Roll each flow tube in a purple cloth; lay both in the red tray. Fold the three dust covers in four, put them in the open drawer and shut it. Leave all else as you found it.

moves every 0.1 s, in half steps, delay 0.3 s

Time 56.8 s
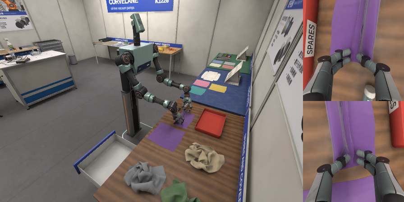C533 R559719495538591515577478440014t500484646i512515647m488515646e468652525 L587719539503591459414523546011t500514645i512486646m488486646e521653609

R495474508 L491474499
R496484506 L494484500
hold
hold
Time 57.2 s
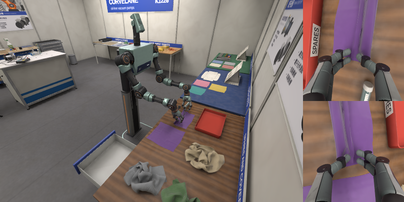C533 R558714497538591515577478440013t500484646i512515647m488515646e467653527 L586714539503591459414523546012t500515645i512486647m488486646e520654609

hold
hold
hold
R499496503
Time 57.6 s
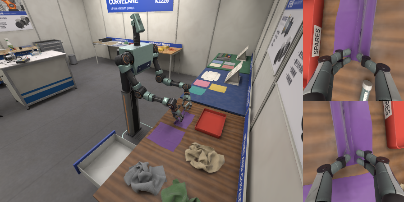C533 R558713497538591515577478440013t500484646i512515647m488515646e466653528 L585713539502591459414523546013t500516645i512486646m488486646e519654609

hold
R501498502
hold
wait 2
R490498523507500491500 L476498499491498504500
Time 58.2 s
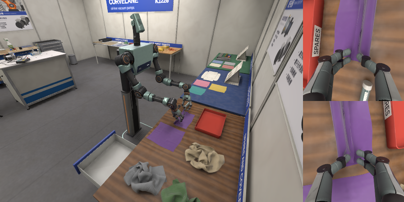C533 R558713497538591515577478440013t500484646i512515647m488515646e467653528 L585713539502591459414523546013t500516645i512486646m488486646e519654609

R483500543515502483500 L454498497483498507500
R479498551519504482500 L443498497482498509500
R481496550519504482500 L445496496482500509500
R483500550517502483500 L447500495481500507500
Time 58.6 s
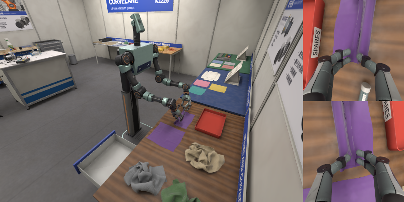C533 R557713500542589519576477439013t500484646i512515647m488515646e465654529 L582713538501589455413523544013t500516645i512486646m488486646e518655610

R485502544515502483500 L453502495483498507500
R490504530511502489500 L471504496489498504500
R495506510 L489508500
R500508500 L498510501
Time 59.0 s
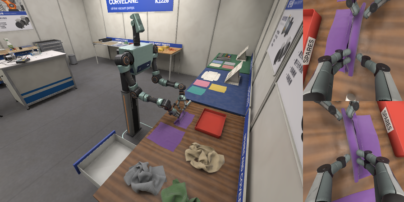C533 R554712511553580528571476434013t500484646i512515647m488515646e456658535 L570712537496582443412524540013t500516645i512486646m488486646e508658615

R500508500 L501510502
R498508501 L501508502
R496508501 L498506501
L496502501
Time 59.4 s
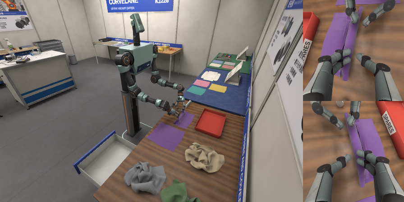C533 R553714514556577531570476433013t500484646i512515647m488515646e453659537 L568714536496580441411524539013t500516645i512486646m488486646e505659616

hold
hold
hold
R504496499 L504496499
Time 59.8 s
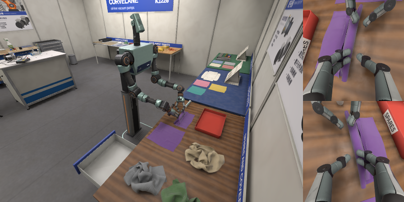C533 R553716514556577531570476433013t500484646i512515647m488515646e453659536 L568716537496580441411524539013t500516645i512486646m488486646e506659617

R507496495 L507494495
R509496495 L509496495
R509494495 L509496495
R509494495 L509494495
R507496495 L507494495
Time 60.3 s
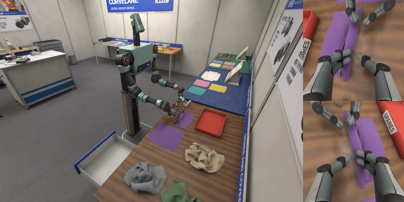C533 R554715513556577531570476433013t500484646i512515647m488515646e453659536 L569715536496580441411524539013t500516645i512486646m488486646e506659616

R507496495 L507496495
R509496495 L509496495
R509496495 L509496495
R509496495 L507496495
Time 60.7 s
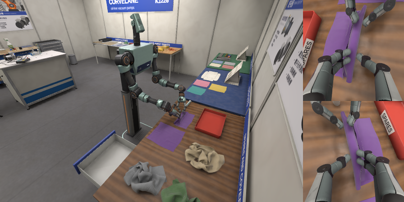C533 R557715512556577531570476433013t500484646i512515647m488515646e456658534 L571715534496581441411524539013t500516645i512486646m488486646e509658615

R507498495 L507498495
R507498495 L509498495
R507496495 L509496495
R509498495 L507498495
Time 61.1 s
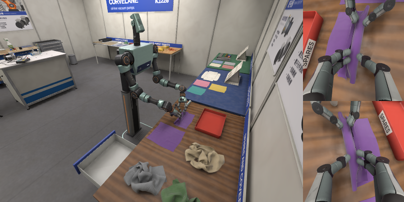C533 R559714511556577531570476433013t500484646i512515647m488515646e457657532 L573714533496581441411524539013t500516645i512486646m488486646e511657614

R509500495 L509498495
R507498495 L509498495
R507498495 L507500495
R507500495 L507500497
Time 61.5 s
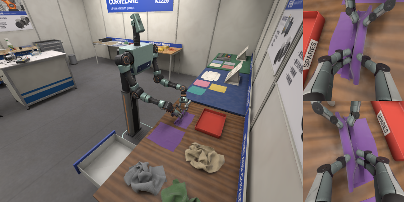C533 R561714509556577531570476433013t500484646i512515647m488515646e459657531 L575714532495580441411524539013t500516645i512486646m488486646e513657613

R509500495 L509500496
R509500495 L509500495
R509500495 L507502495
R507500495 L507500495
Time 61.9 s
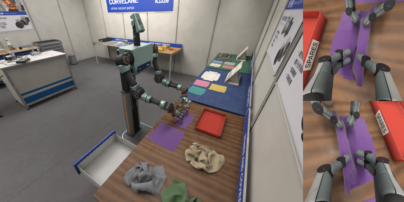C533 R562715508556577531570476433013t500484646i512515647m488515646e461656529 L577715531496580441411524539013t500516645i512486646m488486646e516656612

R507498495 L509498495
R507498497 L507496495
R504498499 L504496499
hold
